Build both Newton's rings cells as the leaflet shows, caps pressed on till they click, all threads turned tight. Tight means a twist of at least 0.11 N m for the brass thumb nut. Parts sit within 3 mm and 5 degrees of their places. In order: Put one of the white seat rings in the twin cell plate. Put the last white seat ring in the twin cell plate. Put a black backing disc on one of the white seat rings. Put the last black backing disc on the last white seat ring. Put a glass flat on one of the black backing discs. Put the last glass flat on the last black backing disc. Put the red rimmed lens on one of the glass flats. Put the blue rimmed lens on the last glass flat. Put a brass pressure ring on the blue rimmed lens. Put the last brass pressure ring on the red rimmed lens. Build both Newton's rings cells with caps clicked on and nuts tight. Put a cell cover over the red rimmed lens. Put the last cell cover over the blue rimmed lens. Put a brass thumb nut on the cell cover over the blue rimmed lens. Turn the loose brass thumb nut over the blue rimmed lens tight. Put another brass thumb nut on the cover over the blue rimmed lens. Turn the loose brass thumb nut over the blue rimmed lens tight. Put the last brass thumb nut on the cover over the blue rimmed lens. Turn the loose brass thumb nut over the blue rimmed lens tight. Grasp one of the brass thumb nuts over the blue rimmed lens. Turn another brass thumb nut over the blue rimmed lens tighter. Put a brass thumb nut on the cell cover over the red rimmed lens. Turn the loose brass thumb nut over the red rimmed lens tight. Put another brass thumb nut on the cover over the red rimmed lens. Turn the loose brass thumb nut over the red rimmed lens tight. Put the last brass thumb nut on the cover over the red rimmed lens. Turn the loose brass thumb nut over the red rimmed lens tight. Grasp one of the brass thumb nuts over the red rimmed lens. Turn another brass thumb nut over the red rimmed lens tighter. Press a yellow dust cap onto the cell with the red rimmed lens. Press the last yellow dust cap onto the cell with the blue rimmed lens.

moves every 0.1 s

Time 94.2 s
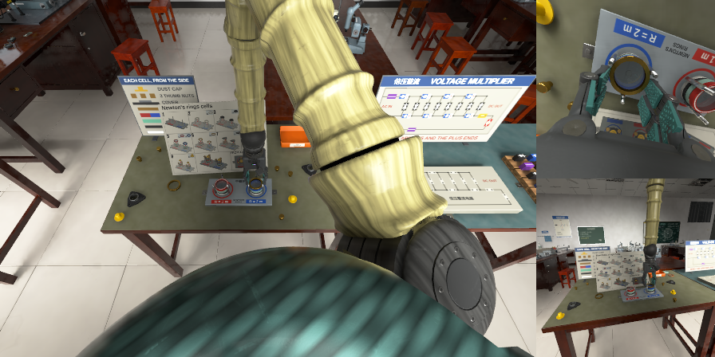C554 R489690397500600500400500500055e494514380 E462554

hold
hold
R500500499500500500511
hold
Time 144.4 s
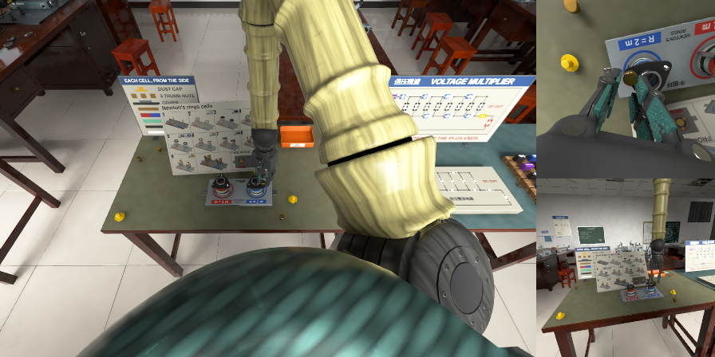C554 R499683393500600500412500547023e502506379 E462554

R496500507
R489500493
R486499481
R484499476
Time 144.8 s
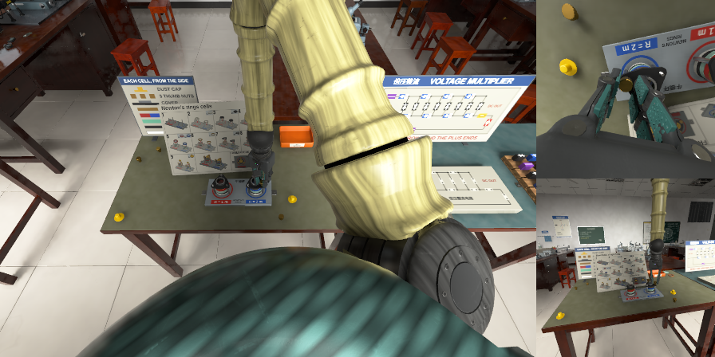C554 R495683389501600499411501547023e498506377 E462554

R486499476
R494499483
R503499492
R511500506
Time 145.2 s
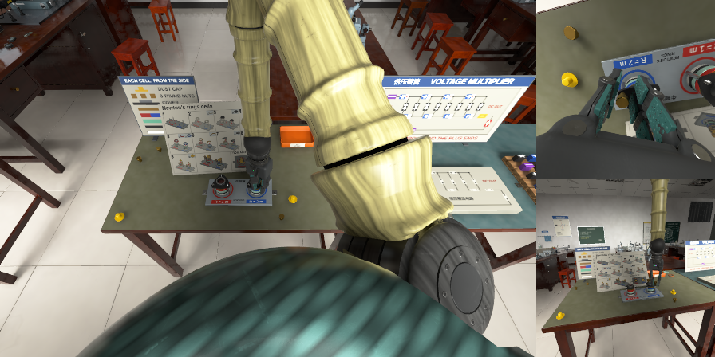C554 R494683384500600500411500547024e497505376 E462554

R514500518
R515500523
R514500523
R506500516
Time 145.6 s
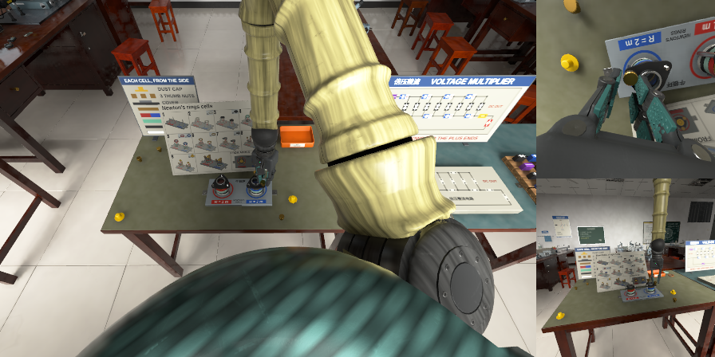C554 R499683393500600500412500547023e502506379 E462554

R496500507
R489499493
R486499481
R484499476
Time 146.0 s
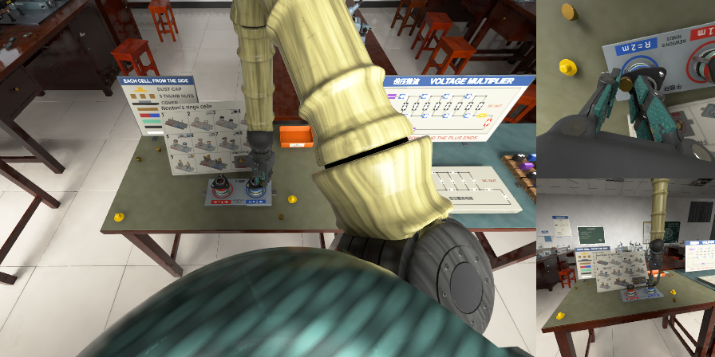C554 R495683389501600499412501547023e498506377 E462554

R486499476
R494499483
R503499492
R511500506
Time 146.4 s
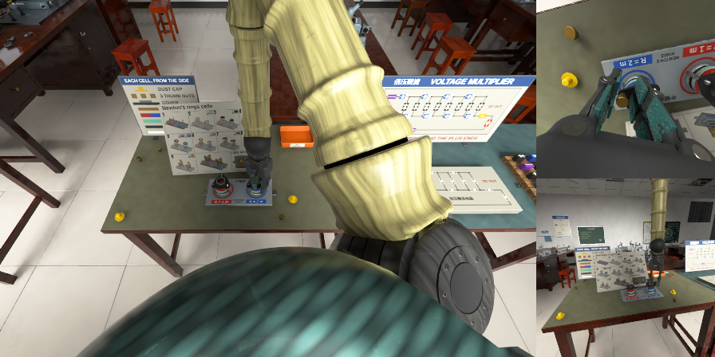C554 R494683384500600500411500547024e497506377 E462554

R514500518
R516500523
R515500524
R506500518
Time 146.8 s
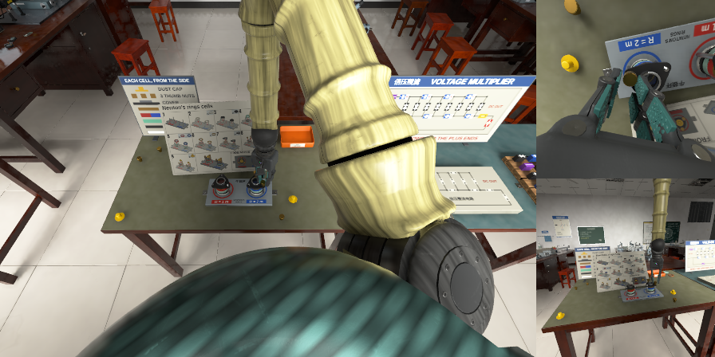C554 R499683393500600499412500547023e502506379 E462554

R497500508
R492500492
R492500481
R494500484
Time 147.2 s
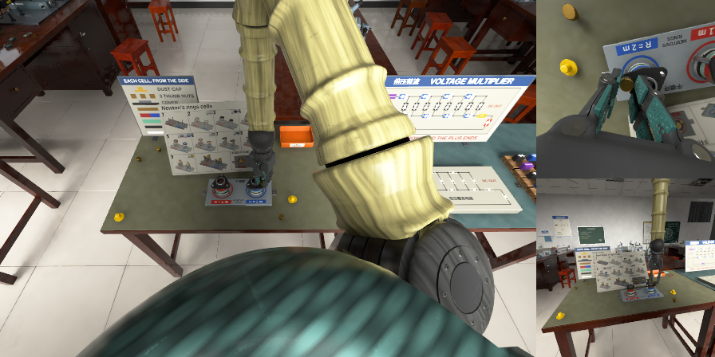C554 R497683389500600499412500547023e499506378 E462554

R498499493
hold
hold
hold
